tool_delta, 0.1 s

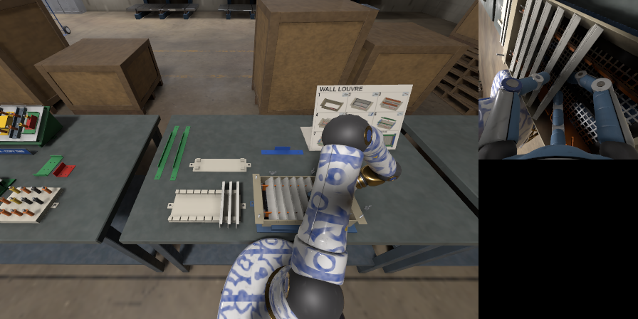R 299 638 365, -75 66 -1, 66 75 -1, 31, tips 0 -24 147, 20 11 147, -20 12 146. Base. Head 0 49. Camera 1546, 0 75 66, 100 0 0

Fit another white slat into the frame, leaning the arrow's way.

R500501495500500500501t500500500i501500500m500500500 B500500500
